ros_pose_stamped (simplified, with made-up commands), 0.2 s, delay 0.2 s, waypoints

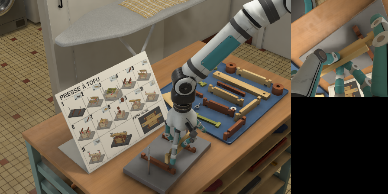R 535 377 113, 0 -1 -100, 100 -4 0, 8, tips 0 -12 145, 90 -29 145, 7 11 145, -7 11 145, -99 -33 141. Base. Camera 15 1333 1086, 46 -67 -59, -82 -57 -1
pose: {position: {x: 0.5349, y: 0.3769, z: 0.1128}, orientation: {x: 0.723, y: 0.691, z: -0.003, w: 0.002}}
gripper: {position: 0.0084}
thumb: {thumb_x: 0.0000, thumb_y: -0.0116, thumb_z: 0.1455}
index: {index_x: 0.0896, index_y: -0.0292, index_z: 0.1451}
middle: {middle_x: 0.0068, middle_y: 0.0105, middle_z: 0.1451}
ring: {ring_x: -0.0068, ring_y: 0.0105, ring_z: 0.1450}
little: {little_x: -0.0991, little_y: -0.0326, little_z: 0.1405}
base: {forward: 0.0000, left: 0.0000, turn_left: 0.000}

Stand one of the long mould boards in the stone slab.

pose: {position: {x: 0.5349, y: 0.3769, z: 0.0808}, orientation: {x: 0.724, y: 0.690, z: 0.000, w: 0.001}}
gripper: {position: 0.0000}
thumb: {thumb_x: 0.0000, thumb_y: 0.0069, thumb_z: 0.1330}
index: {index_x: 0.0893, index_y: -0.0292, index_z: 0.1453}
middle: {middle_x: 0.0008, middle_y: -0.0055, middle_z: 0.1351}
ring: {ring_x: -0.0008, ring_y: -0.0055, ring_z: 0.1350}
little: {little_x: -0.1010, little_y: -0.0332, little_z: 0.1395}
base: {forward: 0.0000, left: -0.0001, turn_left: 0.000}
